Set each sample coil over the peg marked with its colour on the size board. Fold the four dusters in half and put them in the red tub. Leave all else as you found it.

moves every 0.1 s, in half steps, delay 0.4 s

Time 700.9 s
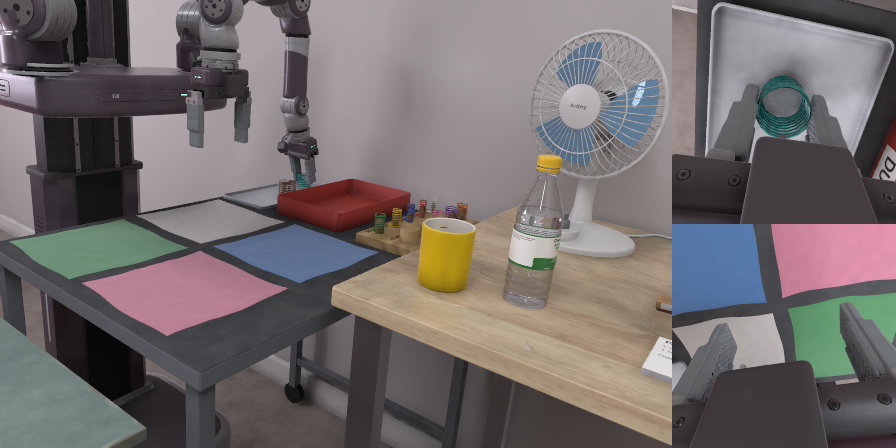C517 R450544512500600500437500422094e411429516 L482596670516597521579501438044e467471650

L528430488500508500500
L554436479500516500500
L578458468500524500500
L593482458497528499500
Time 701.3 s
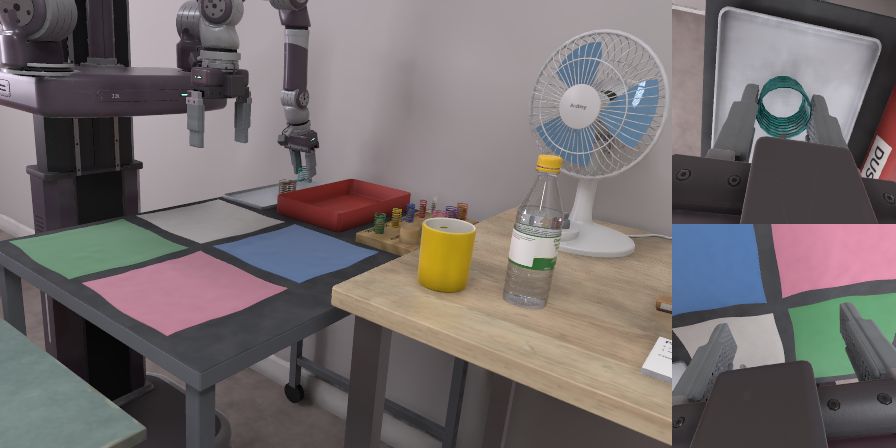C517 R450544512500600500437500422094e411429516 L482589670516596521579501438044e466464648

L595494448497528499500
L594496442500528500500
L588498435499528498500
L586498427500528500500
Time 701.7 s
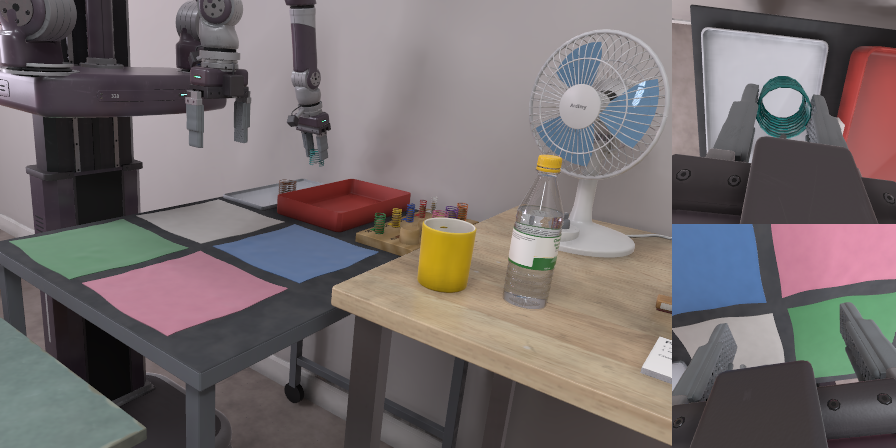C517 R450544512500600500437500422094e411429517 L492576666518596520572501430044e468454640

L585496424502528499500
L578498418502528499500
L573498414499526498500
L567498410499526498500
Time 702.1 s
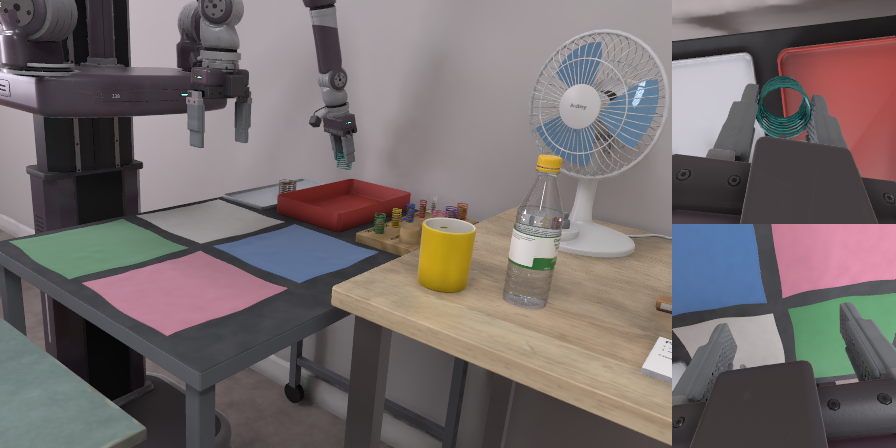C517 R450544512500600500437500422094e411429517 L512576654521597514555500417044e478455632

L564498409499526498500
L558498406499526498500
L552496404499524498500
L549496401499524498500
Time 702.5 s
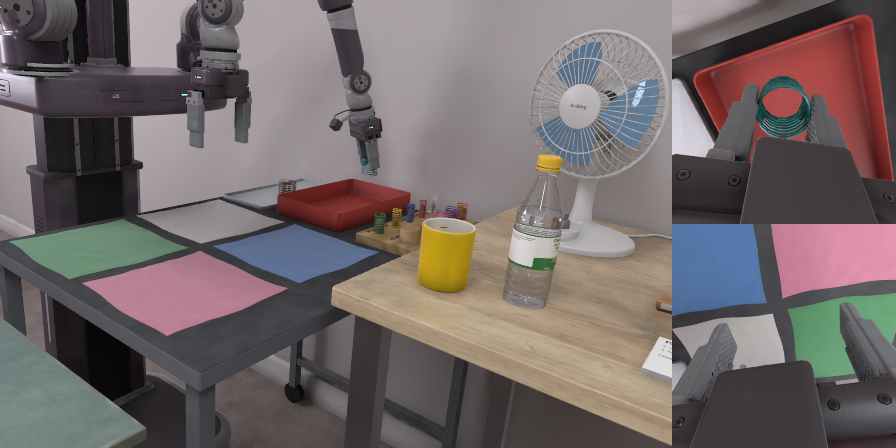C517 R450544512500600500437500422094e411429517 L529576638524597510537501407044e486458620

L543498400499524498500
L538498398499524498500
L533498396500524500500
L527498394498524501500
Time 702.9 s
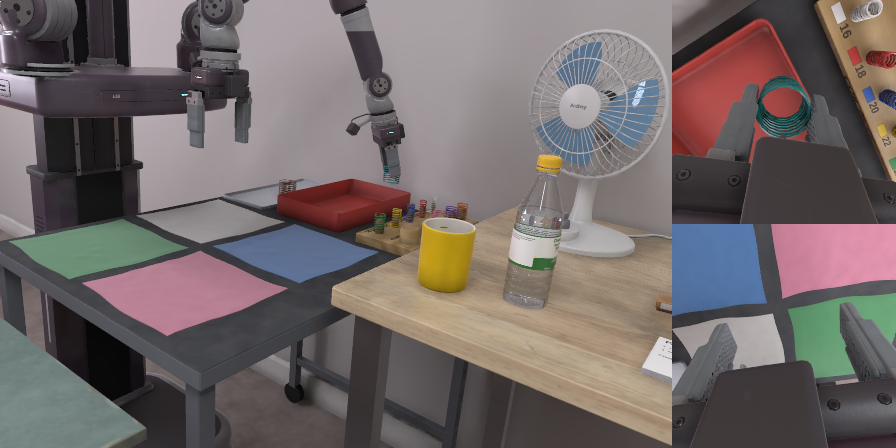C517 R450544512500600500437500422094e411429517 L542576619525597506519501402044e492460609

L523498394497524499500
L517498393499524498500
L512498395499522498500
L507504402497520499500
